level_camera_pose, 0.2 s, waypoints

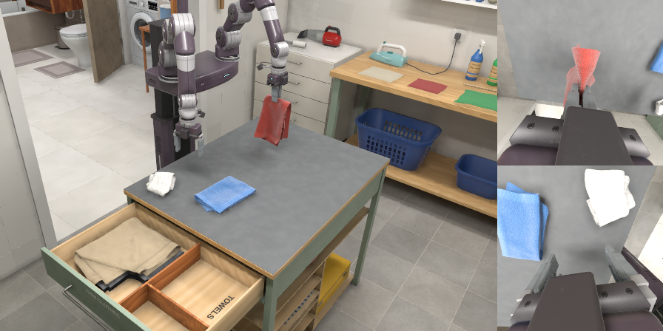R -206 918 1590, 0 100 0, -94 0 34, 92. L 158 793 1873, 0 100 0, -62 0 -78, 10. Base. Camera 1911, 2 52 85, 100 -4 0
R448729647500600500406500534092 L539698718500600500438500422010 B500500500

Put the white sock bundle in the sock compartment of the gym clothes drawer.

R448730647 L539698718500600500438500422006 B460462500
